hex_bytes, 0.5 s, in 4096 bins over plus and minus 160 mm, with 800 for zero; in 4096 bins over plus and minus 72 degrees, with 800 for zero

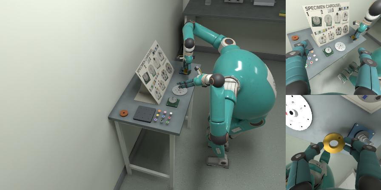R 250 1052 1399, -1 100 2, -10 -3 99, 50, tips 0 -33 145, 12 34 146, -12 33 146. L 203 845 1039, -42 52 75, 84 -9 53, 126, tips 0 75 145, 12 -74 147, -12 -74 147. Base. Camera 1143, -6 67 74, 100 8 0

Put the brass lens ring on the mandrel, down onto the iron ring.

7D5B5B7918007E3D07B9B800800800800800800800800800800800800800800800000800800800800800800800800800800800800
